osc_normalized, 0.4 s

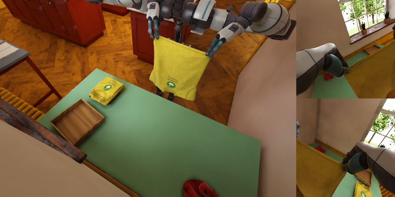R 514 23 508, 23 28 -93, 95 16 28, 0, tips 23 51 154, 33 68 156, 5 60 154. L 517 344 509, 23 -28 -93, -94 17 -28, 0, tips 20 -48 154, 25 -65 155, 6 -63 154. Base. Camera 1232 350 974, -51 -26 -82, -48 88 2

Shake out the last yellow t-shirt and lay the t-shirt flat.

[-0.031, -0.005, -0.315, -0.032, 0.056, -0.009, 1.00, 0.000, 0.000, 0.000, 0.000, 0.000, 0.000, 0.000, 0.000, 0.000, -0.028, 0.002, -0.318, 0.038, 0.054, 0.008, 1.00, 0.000, 0.000, 0.000, 0.000, 0.000, 0.000, 0.000, 0.000, 0.000, 0.000, 0.000, 0.000]
